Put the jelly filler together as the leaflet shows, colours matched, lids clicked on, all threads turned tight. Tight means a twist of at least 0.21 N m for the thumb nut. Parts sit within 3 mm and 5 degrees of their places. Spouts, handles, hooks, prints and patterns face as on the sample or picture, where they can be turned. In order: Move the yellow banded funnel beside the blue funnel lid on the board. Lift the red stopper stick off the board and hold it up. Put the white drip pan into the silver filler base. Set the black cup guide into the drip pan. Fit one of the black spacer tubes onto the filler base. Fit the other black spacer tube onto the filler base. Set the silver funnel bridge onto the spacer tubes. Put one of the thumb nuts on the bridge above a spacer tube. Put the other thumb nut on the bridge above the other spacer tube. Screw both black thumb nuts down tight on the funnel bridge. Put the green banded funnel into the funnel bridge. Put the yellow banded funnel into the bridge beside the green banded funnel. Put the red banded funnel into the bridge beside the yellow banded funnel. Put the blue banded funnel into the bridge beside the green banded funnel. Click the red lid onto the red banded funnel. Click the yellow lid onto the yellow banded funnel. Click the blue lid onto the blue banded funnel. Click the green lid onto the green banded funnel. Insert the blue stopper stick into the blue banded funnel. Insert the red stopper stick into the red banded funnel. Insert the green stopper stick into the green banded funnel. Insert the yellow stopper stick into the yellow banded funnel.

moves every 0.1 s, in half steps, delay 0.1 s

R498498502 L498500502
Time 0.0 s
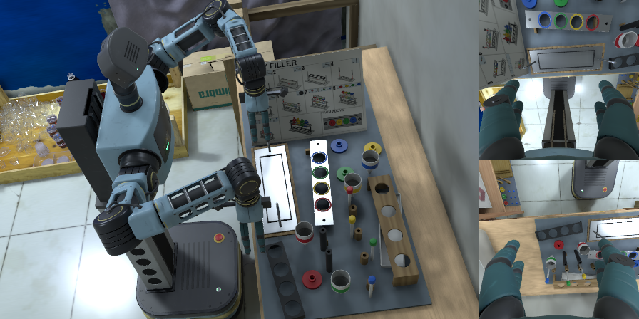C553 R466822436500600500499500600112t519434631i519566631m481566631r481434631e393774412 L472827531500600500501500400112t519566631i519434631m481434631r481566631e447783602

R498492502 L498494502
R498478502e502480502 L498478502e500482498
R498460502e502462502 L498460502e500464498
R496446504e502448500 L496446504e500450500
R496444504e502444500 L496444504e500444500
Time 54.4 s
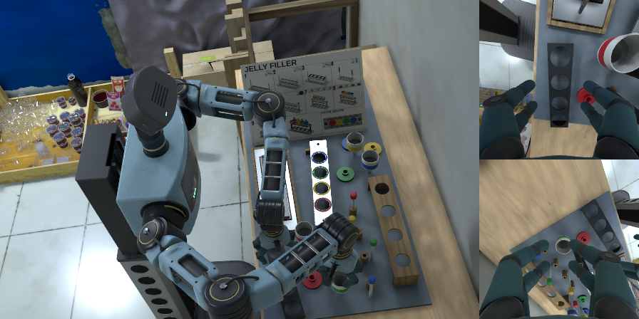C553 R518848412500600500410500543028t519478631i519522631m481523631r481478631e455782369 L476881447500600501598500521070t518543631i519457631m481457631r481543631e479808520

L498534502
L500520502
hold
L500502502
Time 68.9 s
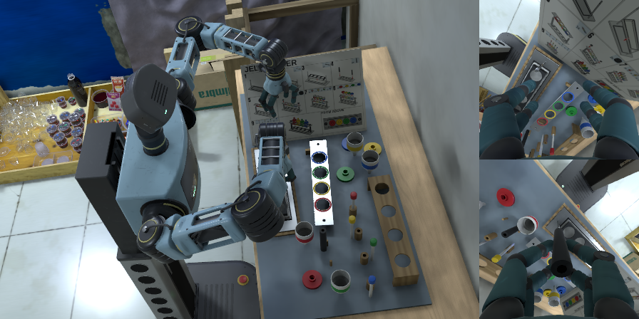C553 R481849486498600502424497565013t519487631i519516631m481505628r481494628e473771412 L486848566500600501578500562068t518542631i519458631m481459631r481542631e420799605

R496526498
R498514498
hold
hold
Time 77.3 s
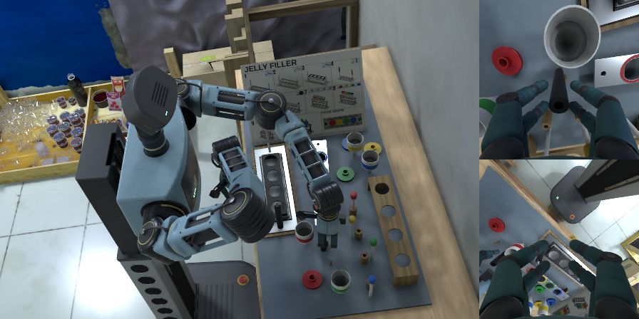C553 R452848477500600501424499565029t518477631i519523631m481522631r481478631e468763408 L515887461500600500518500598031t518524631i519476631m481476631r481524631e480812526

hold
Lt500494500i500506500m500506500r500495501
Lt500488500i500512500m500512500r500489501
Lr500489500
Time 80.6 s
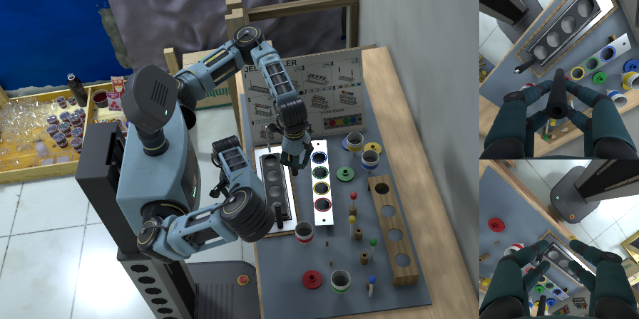C553 R452848478500600501424499565029t518477631i519523631m481522631r481478631e468763408 L494844512501600499568500574013t518514631i519485631m481495627r481506628e465791580

L439458636502544502500
L439456636502544502500
L437456636504544502500
L439456634504542502500
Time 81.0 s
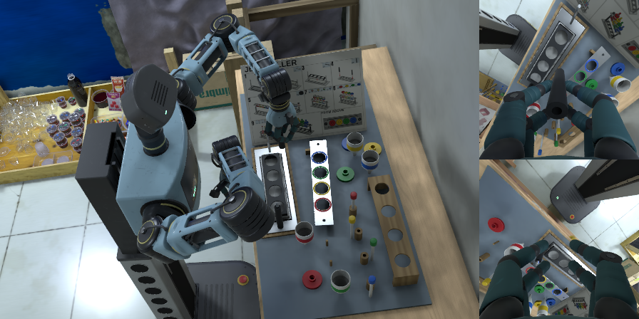C553 R452848478500600501424499565029t518477631i519523631m481522631r481478631e468763408 L484837533501600499583500556013t518514631i519485631m481495627r481506628e445793596

L439458632504542502500
L444466622502540502500
L451476607502536500500
L463498576502526502500
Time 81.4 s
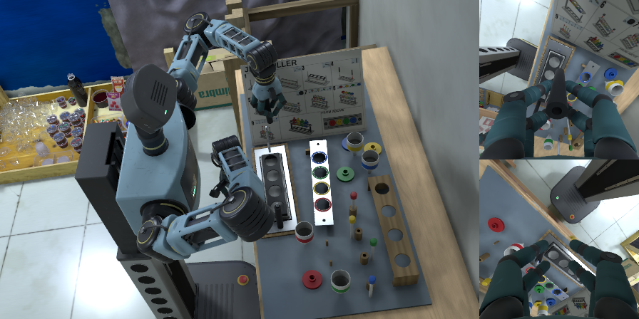C553 R452848478500600501424499565029t518477631i519523631m481522631r481478631e468763408 L477833551501600499592500539013t518514631i519485631m481495627r481506628e425797604

L477518547
L486528523502508502500
L493524508
L496514502
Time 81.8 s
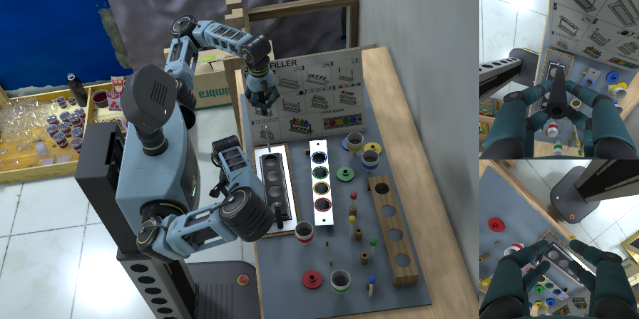C553 R453848478500600501424499565029t518477631i519523631m481522631r481478631e468763408 L474836557500600499595500533013t518514631i519485631m481495627r481506628e417799605

hold
hold
hold
L498500498
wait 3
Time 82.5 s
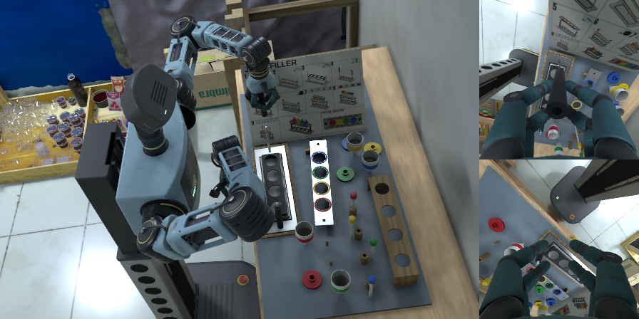C553 R452848478500600501424499565029t518477631i519523631m481522631r481478631e468763408 L474837557500600499595500533013t518514631i519485631m481495627r481506628e417799605

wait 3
L498498496
hold
hold
Lt500488496i500521490
hold
hold
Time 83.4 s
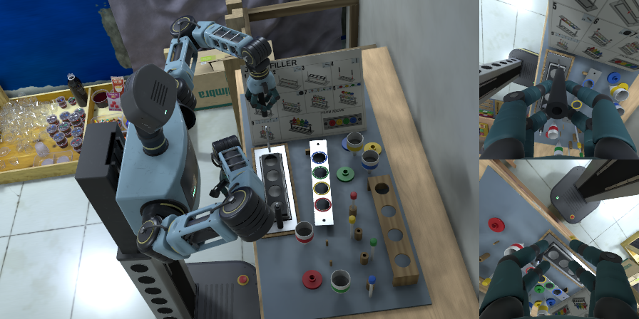C553 R452848478500600501424499565029t518477631i519523631m481522631r481478631e468763408 L474837557500600499595500533013t518514631i519485631m481495627r481506628e417799605

L496512498
L496530498500500502500
L496554498498500504500
L498568500498500504500
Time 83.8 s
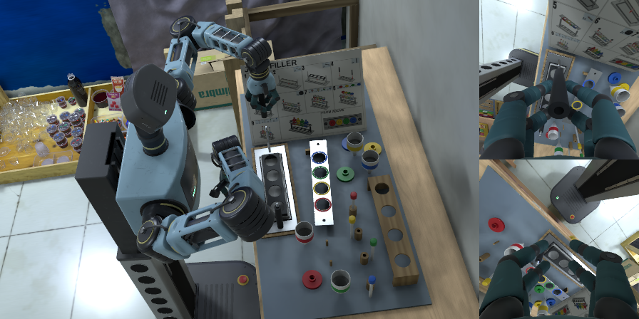C553 R452848478500600501424499565029t518477631i519523631m481522631r481478631e468763408 L474841557499600499595501533013t518514631i519485631m481495627r481506628e417799605

L498568498498500504500
L496558498
L496540498
L496526498
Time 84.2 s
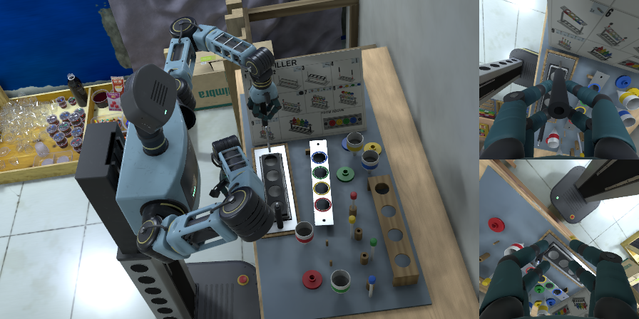C553 R452848478500600501424499565029t518477631i519523631m481522631r481478631e468763408 L474851557497600498594504533013t518514631i519485631m481495627r481506628e416800605

hold
hold
hold
hold
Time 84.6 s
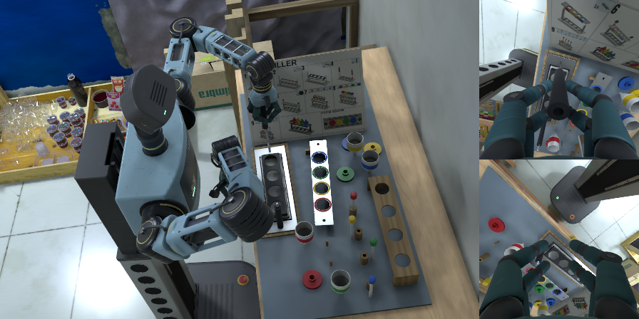C553 R452848477500600501424499565029t518477631i519523631m481522631r481478631e468763408 L474852556497600498595503533013t518514631i519486631m481495627r481506628e416800605

L500498500
L498492500
L498494500
L498498502
L496504500
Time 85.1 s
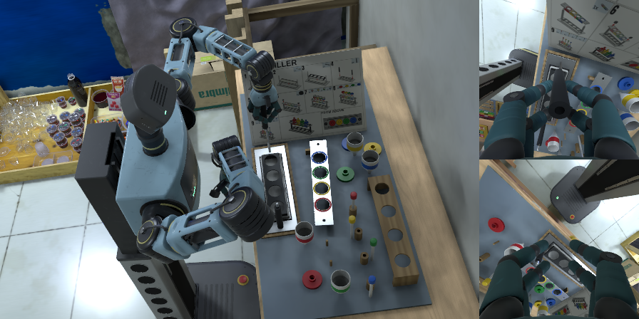C553 R453848478500600501424499565029t518477631i519523631m481522631r481478631e468763408 L474851557497600498595503533013t518514631i519486631m481495627r481506628e415800605

L496506500
hold
hold
hold
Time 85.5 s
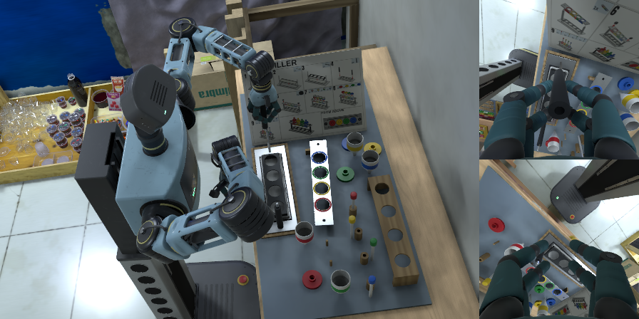C553 R452848477500600501424499565029t518477631i519523631m481522631r481478631e468763408 L473852557497600498595503532013t518514631i519486631m481495627r481506628e415800605

L500498498
L498492496
L500496494
L501500492
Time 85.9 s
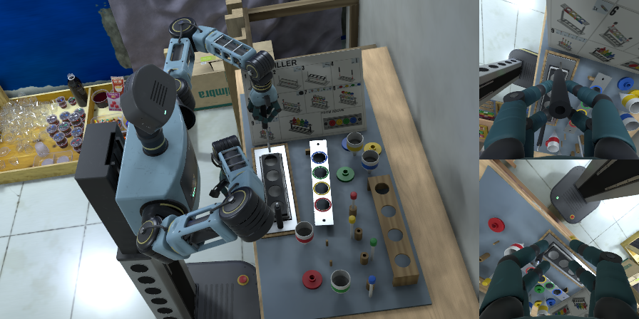C553 R453848478500600501424499565029t518477631i519523631m481522631r481478631e468763408 L474851557497600498594503533013t518515631i519486631m481495627r481506628e415800605

L499504492
L498506494
L498506496
hold
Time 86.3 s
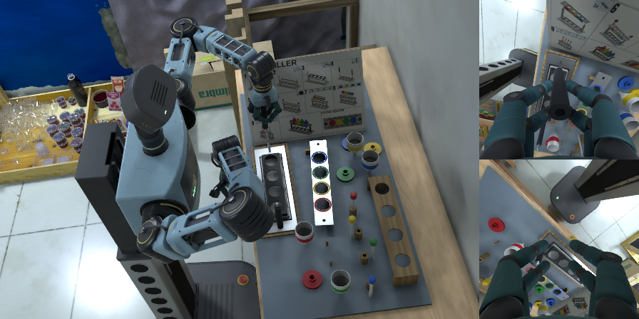C553 R452848477500600501424499565029t518477631i519523631m481522631r481478631e468763408 L474852556497600498595503533013t518514631i519486631m481495627r481506628e416800605

hold
L498498498
L498492498
L496496500
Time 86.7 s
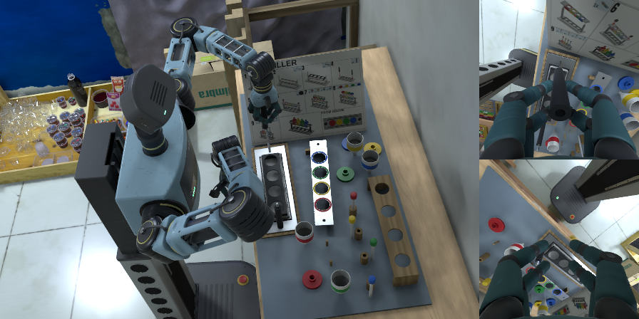C553 R452848478500600501424499565029t518477631i519523631m481522631r481478631e468763408 L474851556497600498595503533013t518515631i519486631m481495627r481506628e416800605

L494500502
L492506499
L494508500
hold
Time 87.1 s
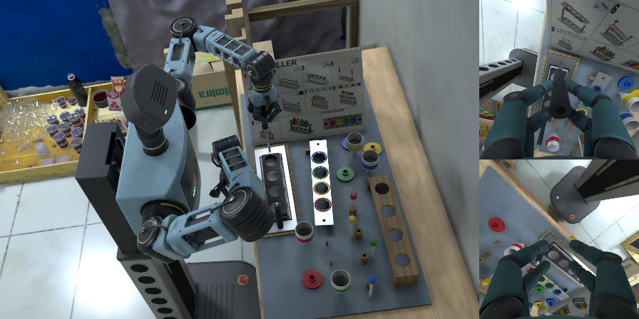C553 R452848478500600501424499565029t518477631i519523631m481522631r481478631e468763408 L473852556497600498595503532013t518515631i519486631m481495627r481506628e415800605

hold
hold
L498498498
L500492498
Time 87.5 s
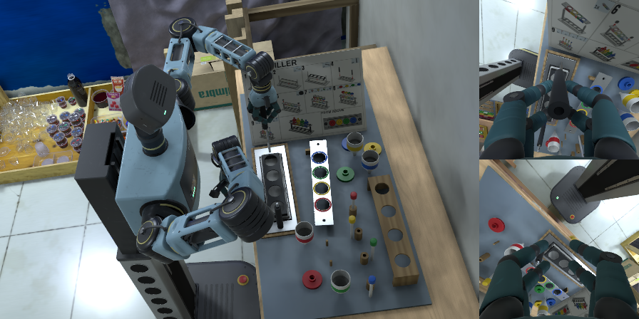C553 R452848478500600501424499565029t518477631i519523631m481522631r481478631e468763408 L473852556497600498595503533013t518514631i519486631m481495627r481506628e415800605

L502494500
L504500500
L504504500
L500506498
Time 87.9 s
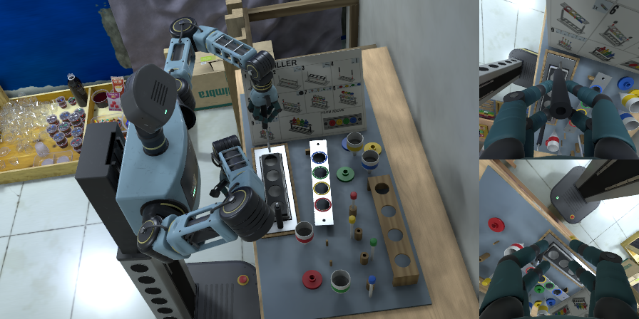C553 R452848478500600501424499565029t518477631i519523631m481522631r481478631e468763408 L474852557497600498594503533013t518515631i519486631m481495627r481506628e416800605

L500506498t500487494i500519491
hold
hold
L498504498498500500500
L498504498
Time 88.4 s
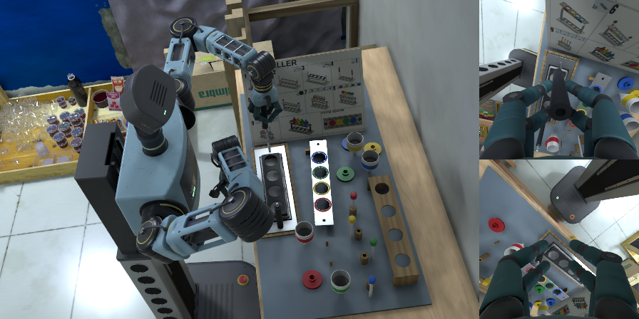C553 R452848478500600501424499565029t518477631i519523631m481522631r481478631e468763408 L474852557497600498594504533013t518514630i519485630m481495627r481506628e416800605

hold
L498502498
L498496498
L498492500
L494494500
L490498499
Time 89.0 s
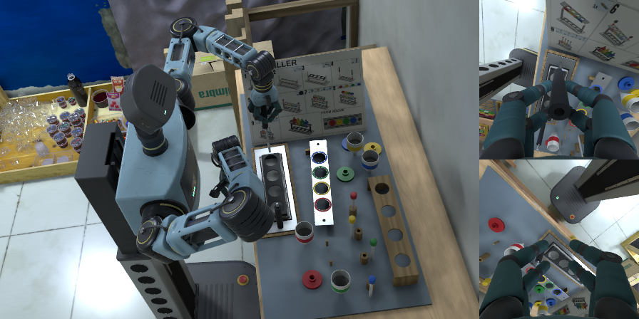C553 R453848478500600501424499565029t518477631i519523631m481522631r481478631e468763408 L474851557497600497594504533013t518514630i519485630m481495627r481506628e415800605

L490504497
L492506497
L496506498
hold
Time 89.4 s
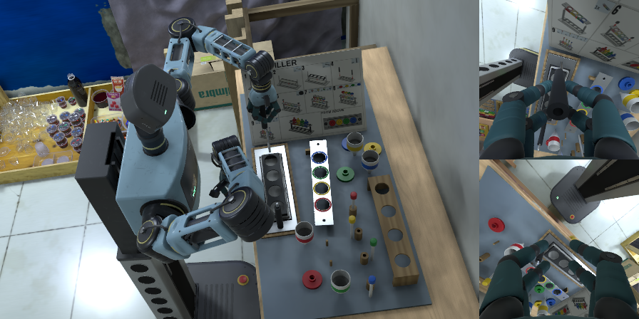C553 R452847478500600501424499565029t518477631i519523631m481522631r481478631e468763408 L473852557497600497595504533013t518514630i519485630m481495627r481506628e414800605

hold
L500496498
L500490498
L504494496
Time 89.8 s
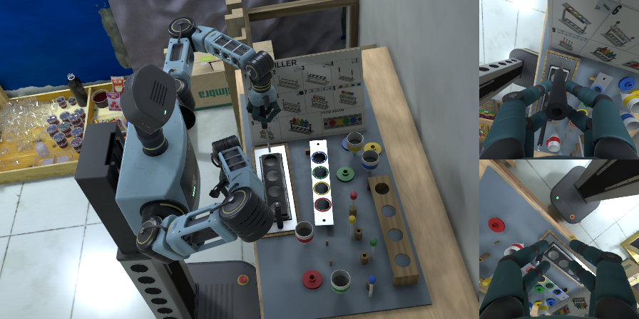C553 R452848478500600501424499565029t518477631i519523631m481522631r481478631e468763408 L473852557497600497594504533013t518514630i519485630m481495627r481506628e415800605

L506500494
L506504494
L502508494
hold
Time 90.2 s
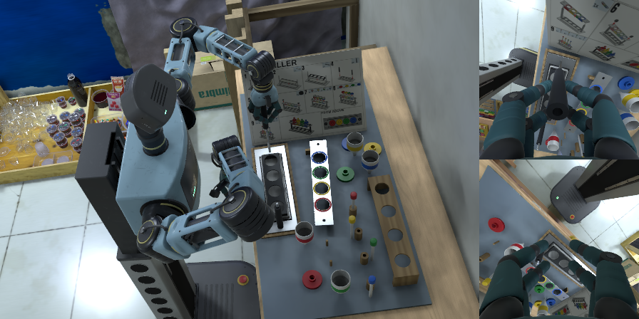C553 R452848478500600501424499565029t518477631i519523631m481522631r481478631e468763408 L474852556497600497594504533013t518514630i519485630m481495627r481506628e416800605

hold
hold
hold
L498508500
L498516500502498500500
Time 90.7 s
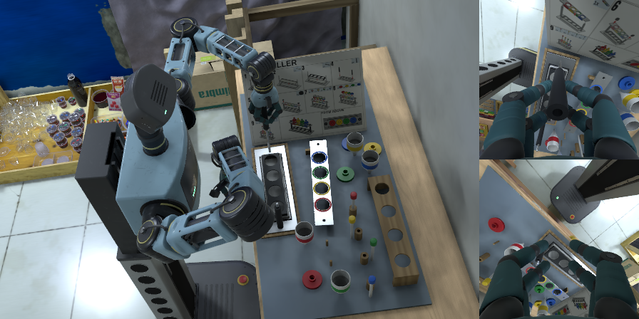C553 R452848478500600501424499565029t518477631i519523631m481522631r481478631e468763408 L474853556497600497594504533013t518514630i519485630m481495627r481506628e416800605

L498522500
L498520498
L498514498
hold
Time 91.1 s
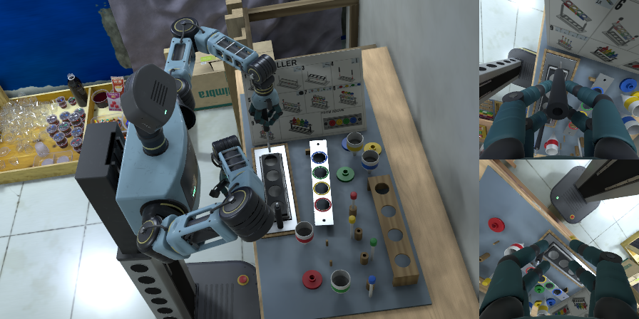C553 R452848478500600501424499565029t518477631i519523631m481522631r481478631e468763408 L474856556497600498594504533013t518514630i519485630m481495627r481506628e416800605

hold
hold
hold
L496514500
L494534500498502500500
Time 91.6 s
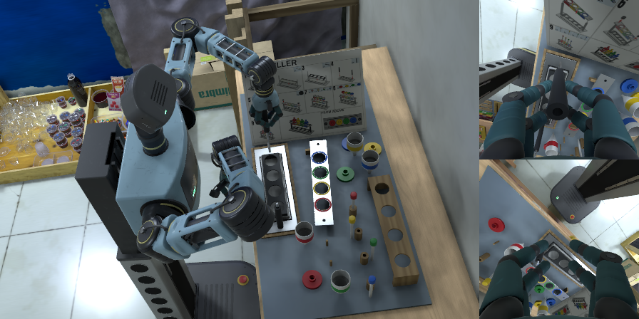C553 R452848478500600501424499565029t518477631i519523631m481522631r481478631e468763408 L474857556497600498594504533013t518514630i519485630m481495627r481506628e416800605

L494564500
L494590500
L496606498500500500500
L496610498
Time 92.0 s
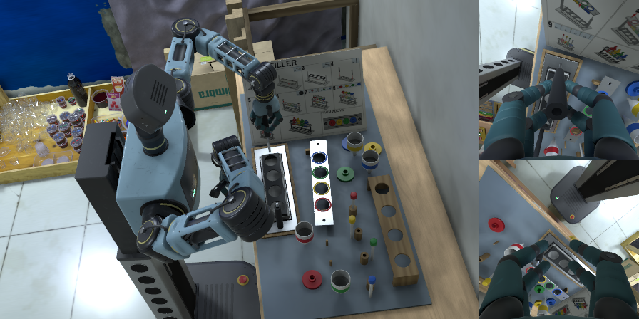C553 R452848478500600501424499565029t518477631i519523631m481522631r481478631e468763408 L474869557496600497594504533013t518514630i519485630m481495627r481506628e417801605

L496596498
L496576498
L496552498
L496532498
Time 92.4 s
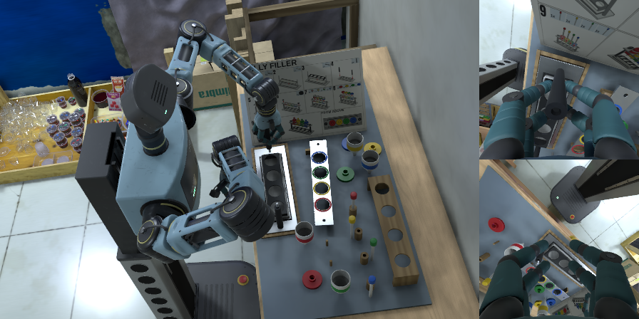C553 R453848478500600501424499565029t518477631i519523631m481522631r481478631e468763408 L474883557496600497594504533013t518514630i519485630m481495627r481506628e420803605

hold
hold
hold
L498500498
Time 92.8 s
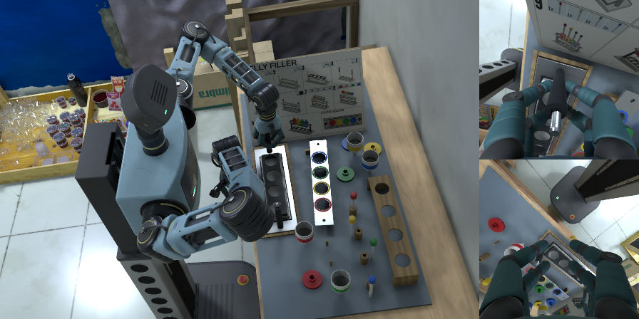C553 R453848478500600501424499565029t518477631i519523631m481522631r481478631e468763408 L474885557497600497594504533013t518514630i519485630m481495627r481506628e421804605

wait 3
L498502498
L498504498
L498506498
L498508498
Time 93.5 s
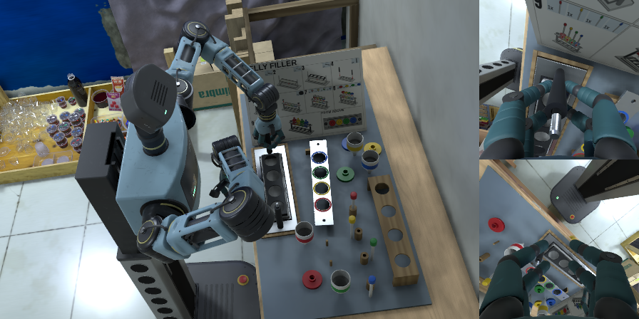C553 R452848478500600501424499565029t518477631i519523631m481522631r481478631e468763408 L474886557497600497594504533013t518514630i519485630m481495627r481506628e421804604

L498498498
hold
hold
hold
hold
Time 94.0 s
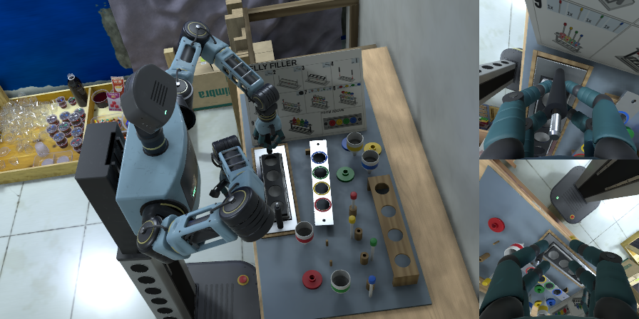C553 R452848478500600501424499565029t518477631i519523631m481522631r481478631e468763408 L474886557497600497594504533013t518514630i519485630m481495627r481506628e421804604

Lt500489497i500521491
Lt500490497i500518492m500508496r500492496
Lt500496499i500508498m500503499r500497499
L498500500t500500499i500499500m500499500r500501500
Lt500502499i500497500m500497500r500503500
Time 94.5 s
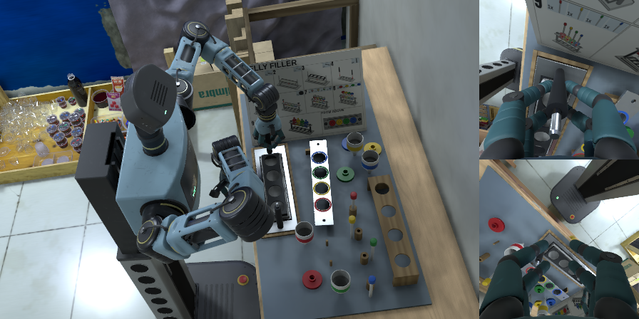C553 R452848478500600501424499565029t518477631i519523631m481522631r481478631e468763408 L474886557497600497594504533014t518514631i519484631m481494628r481507628e421804604

Lt500504500i500495500m500495500r500504500
Lt500507501i500493500m500489502r500510502
Lm500488502r500511502
Li500498500m500490502r500510502
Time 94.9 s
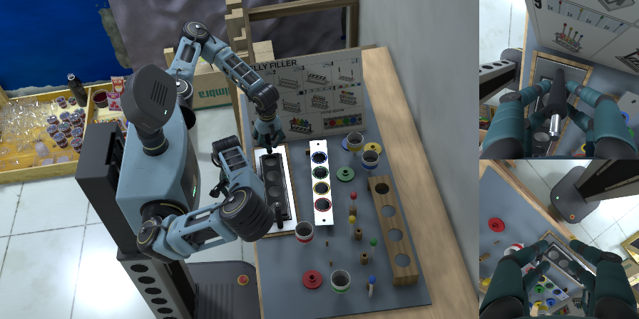C553 R452848478500600501424499565029t518477631i519523631m481522631r481478631e468763408 L474886557497600497594504533027t518521631i519478631m481485629r481515629e421804605

Lm500493502r500507502
hold
L498498498
L498484498
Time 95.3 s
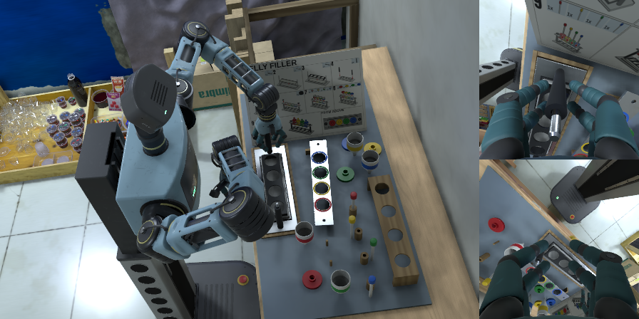C553 R452848478500600501424499565029t518477631i519523631m481522631r481478631e468763408 L474886557497600497594504533029t518522631i519477631m481479631r481521631e421804605

L498466498m500499500r500501500
L498432498
L496400498
L500382496
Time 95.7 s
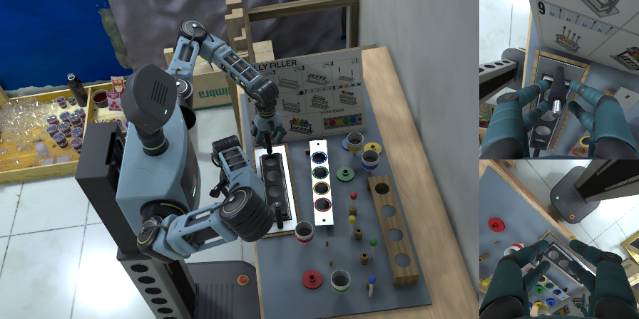C553 R452848478500600501424499565029t518477631i519523631m481522631r481478631e468763408 L474877557497600497594504533029t518522631i519477631m481478631r481522631e418802605

L505384492500502500500
L524418474500508500500
L549460453500514500500t500504500i500497500m500497500r500503500
L575502431502520498500t500515500i500485500m500485500r500515500
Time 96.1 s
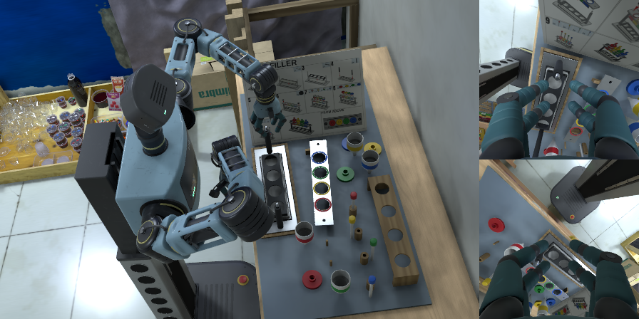C553 R452848478500600501424499565029t518477631i519523631m481522631r481478631e468763408 L477863554497600497595504530030t518523631i519477631m481477631r481523631e421801605

L592528416502524498500t500520500i500480500m500480500r500520500
L600542409502526496500e642520449
L603548405500528496500e639518435
L605550403500528494500e631520423
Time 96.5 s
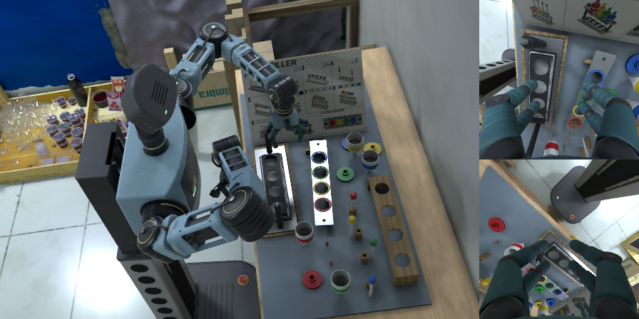C553 R453848478500600501424499565029t518477631i519523631m481522631r481478631e468763408 L495870539497600499599503515068t518542631i519458631m481458631r481542631e443804598

L603550403500528494500
L598554408502526494500
L588558418502524494500
L564560438500518494500
